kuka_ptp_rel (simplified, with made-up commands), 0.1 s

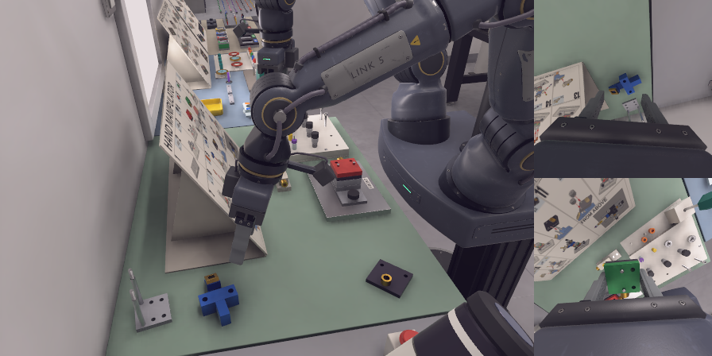R joints -4 30 30 90 -32 78 -107, 455 -86 969, 0 0 -100, -50 -87 0, 56. L joints 1 31 -6 84 -24 49 -13, 577 303 905, 27 5 -96, 30 94 14, 67. Torso joints 430. Base. Camera 587 753 1323, -10 -82 -56, -99 14 -4

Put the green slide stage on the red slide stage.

R: PTP_REL {A1 -0.48, A2 0.66, A3 2.54, A4 2.94, A5 -1.06, A6 -1.45, A7 0.81}
R: GRIP(45.7)
L: PTP_REL {A1 -0.23, A2 3.46, A3 -0.68, A4 -5.84, A5 1.44, A6 0.81, A7 4.09}
SET_torso({t1 -1.4})
